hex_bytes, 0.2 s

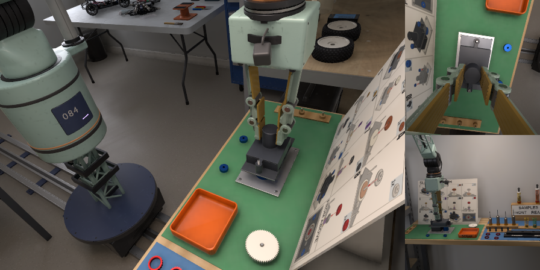R 89 367 424, 0 100 0, -86 0 52, 34. Camera 475, -10 65 76, 99 15 0

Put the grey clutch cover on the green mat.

800800733800800800FFF
